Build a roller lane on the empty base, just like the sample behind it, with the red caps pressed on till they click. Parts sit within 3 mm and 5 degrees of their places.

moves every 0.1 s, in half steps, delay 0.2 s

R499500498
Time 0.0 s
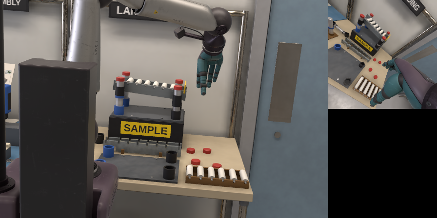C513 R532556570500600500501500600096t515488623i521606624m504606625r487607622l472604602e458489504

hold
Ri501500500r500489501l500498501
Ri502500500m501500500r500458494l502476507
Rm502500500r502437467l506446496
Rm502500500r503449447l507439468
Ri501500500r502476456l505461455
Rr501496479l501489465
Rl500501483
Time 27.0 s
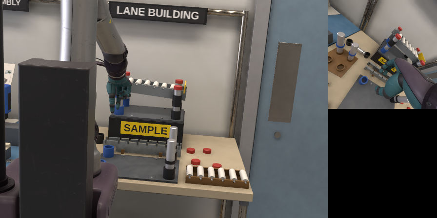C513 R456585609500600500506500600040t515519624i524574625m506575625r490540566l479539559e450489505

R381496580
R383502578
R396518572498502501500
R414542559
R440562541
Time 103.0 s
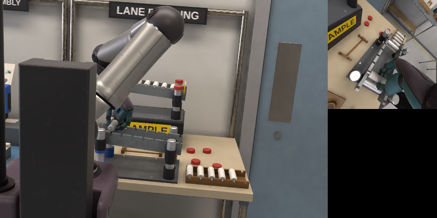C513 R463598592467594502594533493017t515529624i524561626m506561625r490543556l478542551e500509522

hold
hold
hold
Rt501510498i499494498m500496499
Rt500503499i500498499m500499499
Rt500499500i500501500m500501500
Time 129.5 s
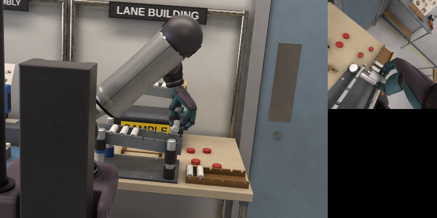C513 R513591585471596502595529493017t515531624i523563625m506563625r490541557l478541551e510514497

R391530524e490496556
R424550516
R457554508500498503500
R483540502
hold
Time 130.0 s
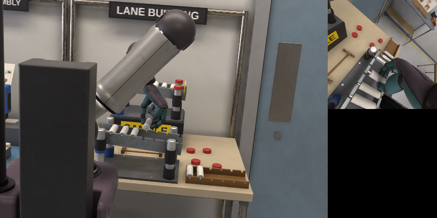C513 R490595591469595501595532493017t515531624i523563625m506563625r490542556l478542551e507511509

R499508498
hold
hold
hold
hold
hold
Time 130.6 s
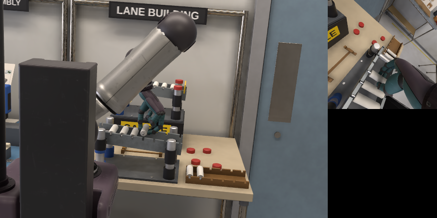C513 R490598591468595501594532494017t515531624i523563625m506563625r490542556l478542551e507512510

R500498497
hold
hold
R500508497
R502518499
R502526499
R500526497e512512508
R500520497
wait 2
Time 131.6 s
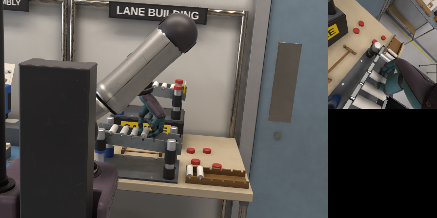C513 R490602591468595501594532494017t515531624i523563625m506563625r490542556l478542551e509514511

hold
Rt500508498i500496499m500496499
R503498497t500503500i500499500m500499500
R504498499t500499500i500501500m500501500
R504494499t500497500i500504500m500504500
R503476497t500496499i500505500m500505500
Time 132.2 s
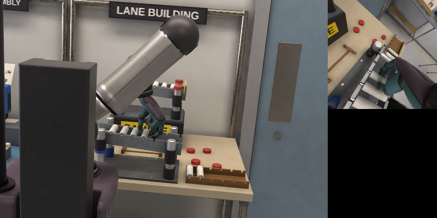C513 R490603591468595501594532494018t515530625i524563625m506563625r490542556l478542551e509514511

R507454496i500503500
R533440490502500499500r500500501l500500501e491484460
R567442479500500497500i500501500m500501500r500500503l500499504e498492446
R601464470502500496500m500501500r500499504l500499503e510502438
R622488463500500494500i500502500r500498507l501498505e516512439
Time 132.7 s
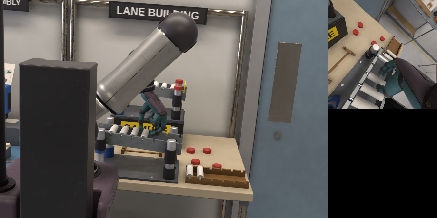C513 R493597590468595502595532494028t515525624i524567625m506568625r490542556l478542551e508512506

R633510461500500494500r500500504l500499503e521520445
R636522461500500494500r500500504l500500503e525526452
R633536461500500494500r500500502l500500502e528530459
R626550462500502494500e531536468
R607574468500502494500r500500502l501500501e535542480
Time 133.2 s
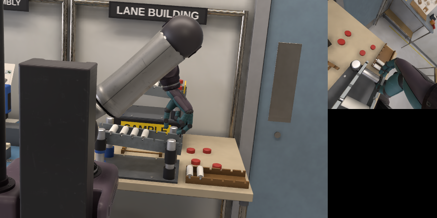C513 R516595584471596502595529494029t515525624i524569625m506569625r490541563l478540557e511514497

R588592474r500499502l501500501e539548493
R560608480499500496500e541550504
R535612488e539550514
R513602494l500499501e533546519
R503586497e527538519
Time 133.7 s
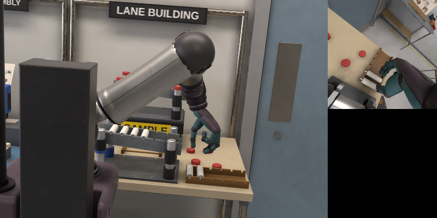C513 R538612578473596502596527494029t515525624i524569625m506569625r490540566l479540559e520525493

R499564498e519528515
R499544498e514520509
R497524500
hold
hold
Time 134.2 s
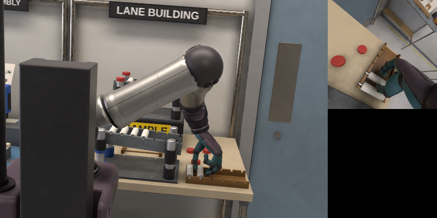C513 R539627577474597501596526494029t515525624i524569625m506569625r490540566l479539560e524531496

hold
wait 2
R496500498t500503500i500496500m500495500
R494502500
R494502500m500495500
R494502500t500503500i500496500m500495500
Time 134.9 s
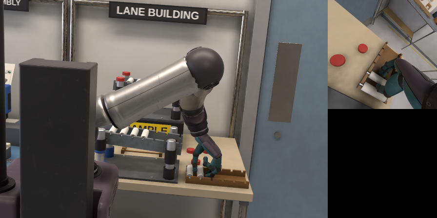C513 R539628577474597502596526494026t515526624i524567625m506567625r490540566l479539560e524531496

Rm500495500
Rt500500501i500496501m500499500
Rt500498500i500496500m500500499
Rt500501500i500500499m500497499
Rt501506499i499498499m500495499r500500498l500501499
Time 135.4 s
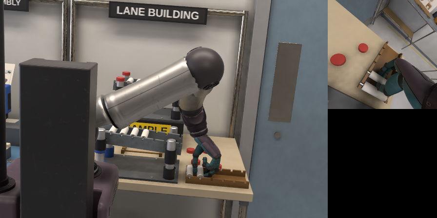C513 R539629577474597502596526494020t515528624i524563626m507563626r490540566l479539560e524531497

R497496500t501511498i499496499m499493498r500500497l501500497
R497478500t501511497i499495499m499493497
R497454500t501511497i499494498m499491497r500500497l501500497
R497422500r500500497l501500497e477464480
R496396498m500492497e469456474
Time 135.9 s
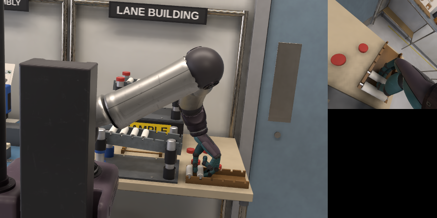C513 R539627578474597501596526494017t515530624i523562625m506562626r491540564l479539557e524531497

R490378501r500500497l500500498e464450473
R480370504e458448479
R458376513500500503500t500512497m500494498r499500497l500501498e457448490
R435388520501500504500e457452500
R407414528500500506500e464458513
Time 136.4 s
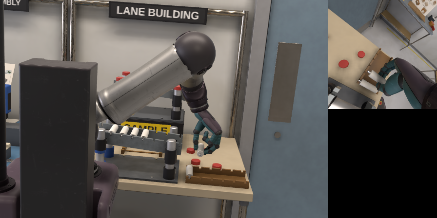C513 R536604578474597502596526494017t515529624i523561625m507560625r491540559l479539553e516520492

R390440535500500506500i500496499r500501499l500501499e470466526
R377466538501500507500e476474539
R373484539501500507500e481480545
R377504538501500507500m499493497r500501499l500501499e488488553
R387522535500500506500e495496558
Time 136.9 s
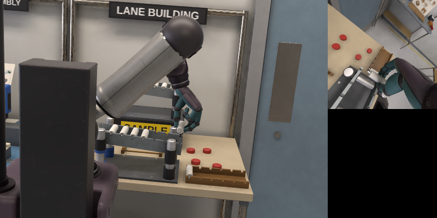C513 R517592584471596502595529493017t515529624i524562625m507561626r490540558l479541552e510514495

R418540524500500506500
R451546514t499512497r500502499
R480538504
hold
hold
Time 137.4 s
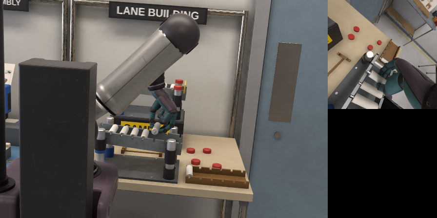C513 R499597590468595502594532493017t515529624i524561625m506561626r490542556l478542551e509513505

hold
hold
R502510499500498500500
R503520497500496500500
R503528497
R500528497e512514508
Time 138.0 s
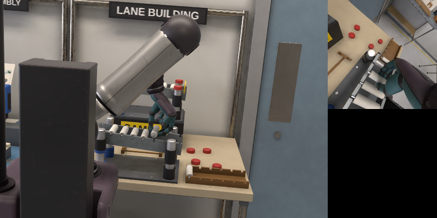C513 R499600590467595502594533494017t514529624i524561625m506561626r490543556l478542551e510514507

hold
R499510498
hold
hold
Rt500509498i500498499m500495498
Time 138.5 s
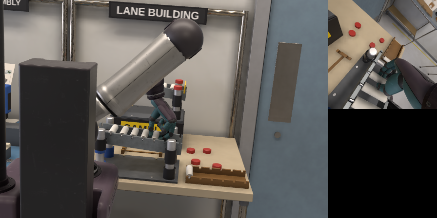C513 R500604590467594502594533495017t514529624i524561625m506561626r490543556l478542551e511516507

Rt500503500i500499500m500498500
Rt500499500i500501500m500501500
R500500500t500497500i500503500m500504500
Rt500495500i500506500m500505500
Rt500495499i500506500m500508499r500500503l500500503
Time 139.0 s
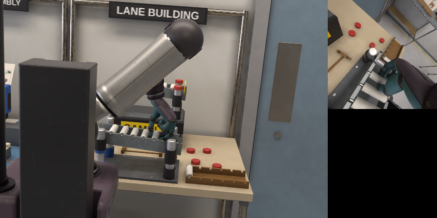C513 R500604590467594502594533495021t514526625i524562625m506562626r490543556l478542551e512516508

Rm500506500r500499504l500499503
Rt501497500i500503501r500498507l501498506
Rm500501500r500499504l500499503
Ri500501500r499501503l500500503
R499494498r500500502l500500502
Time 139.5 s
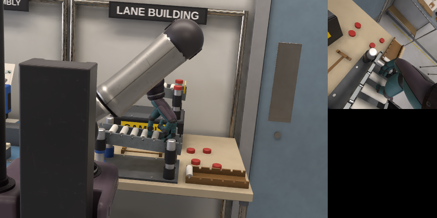C513 R500604590467594502594533495031t514523624i524569626m507570625r490541562l479540556e512516508

R499474498r500500502
R505454496t501498500
R534444484500500497500t501499500r500499501l500500501e487484464
R570448468499500496500t500502500r500499501e494490447
R602462456499502493500e500498436
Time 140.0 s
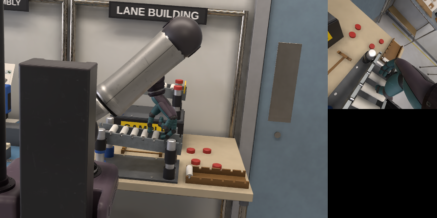C513 R500600590467595502594533495033t515521624i524569625m507569625r490541564l478540558e510514507

R620482449501502492500r500500501l501499501e506504437
R620514449501502492500e514514446
R610546452501502492500t500501500e521524460
R580580464e530536482
R553606475499500496500e538542501
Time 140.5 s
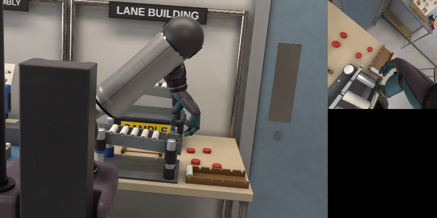C513 R523597581472596502596528494031t515524624i524569625m507570625r490540566l479539560e511515494

R526618488e541546517
R510618494500500497500e539548527
R500606497e535544528
R499588498e528538526
R497564500e520528520
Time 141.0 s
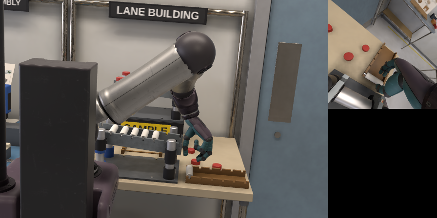C513 R530619578474596502596526494030t515525624i524569625m507570625r490541566l479539560e519524496

R497542500e513520515
R497522500e507512508
hold
hold
hold
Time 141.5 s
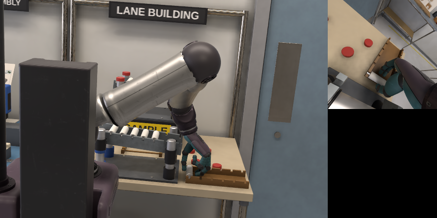C513 R530628578474597502596526494030t515524624i524569625m507570625r490541566l479539560e522528499

hold
R496500498t500504500i500496500m500495500
R496502498
Rt500504500i500496500m500495500
R496502498t499504500i500496500m500495500
Rt499504500i500496500m500495500
Rt500499500i500496500m500495500
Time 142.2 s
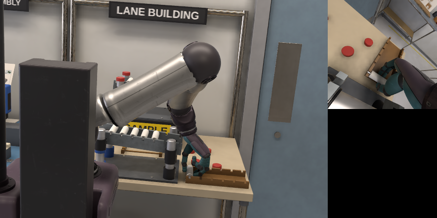C513 R530629578474597502596526494022t516528624i524566625m506565625r490541566l479539560e522528499

Rm500501500
Rt500506499i500499500m500498499l500500499
Rt501512497i499498499m499496498r500500497l500500498
R497496500t501514497i499496499m499494498l501500497
R499478498r500500497
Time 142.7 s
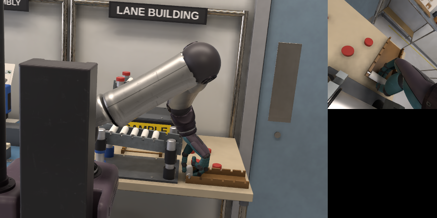C513 R530629578474597502596526494019t515528625i524562626m507562625r490540566l479539559e522528499

R499452498i499494498m500493497r500500497l501500497
R499416498e475462477
R496390501r500500497l500500498e465454472
R484372506m500494498r500500497l500500498e461450473
R469370513500500503500e457450484
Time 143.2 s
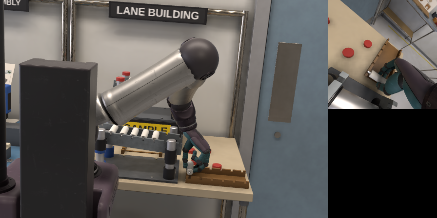C513 R530623578474597502596526494017t515530625i523562625m506562625r490540561l480539555e520525497

R443382529500500506500t500512497i500495499r500501497l500501498e460456503
R419404544499500508500e469466525
R398436554501500510500e480478544
R397468555501500510500r499501499l500501499e491488553
R421506540e501502547
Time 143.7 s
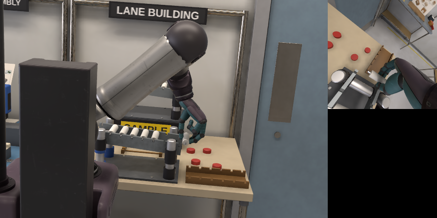C513 R523599582472596502596528494017t515530625i524562625m507562626r491541558l479540553e512516495

R453532522500500506500
R481534509i499495498r500501499l500501499
hold
hold
hold
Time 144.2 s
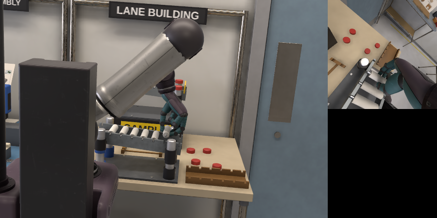C513 R508599590468595502594532493017t515530625i524562625m507562626r490542556l478541551e512516504

hold
R497510497
R497520497500502500500
R497528497
R499526498
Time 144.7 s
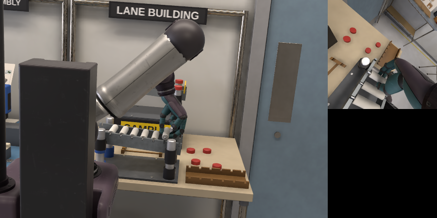C513 R508601590468595502594532493017t515530625i524562625m507562626r490542556l478542551e512516504

R499518498
hold
hold
hold
Rt501506499i499498500m500497499
R500502497t500501500i500500501m500500501
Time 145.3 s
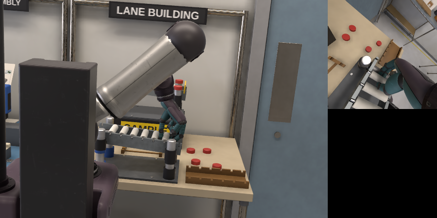C513 R508605590468595502594532493017t515530625i524562625m507562625r490542556l478542551e513517506

Rt500498500i500502500m500502500
Rt500496500i500504500m500504500
Rt500495499i500507499m500507499r500499502l500499501
R499498498t500495499i500505500r500497503l501497503
Ri500505500r500498506l501498505
Ri500504501m500503501l500499503
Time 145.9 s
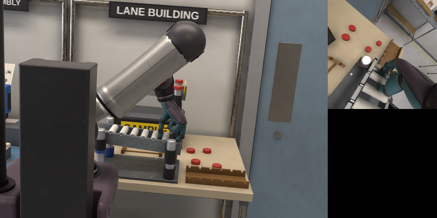C513 R508605590468595502594532493025t515526624i523566625m507566625r490542557l478541551e513517505

R499500498m499503501r500500503l500500502
Rt500496501i501504501r500500502l500500502
R502488499i501504501r500500502
R499464498r500500502e494492490
R484444500502494499500i500504501r500500502l500500502e486482483
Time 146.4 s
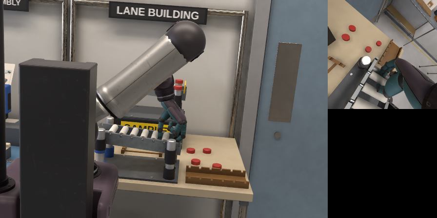C513 R508605590468595502594532493028t515525624i523568625m506569625r490540563l478539556e513517505

R459432501505482496500i500499500m501499500r500500502e477474480
R430438502505468493500t500502500e474472483
R409454502506458492500l501500501e475474487
R399472503506454492500m500499500e479480494
R396484503506452492500i500499500e483484499
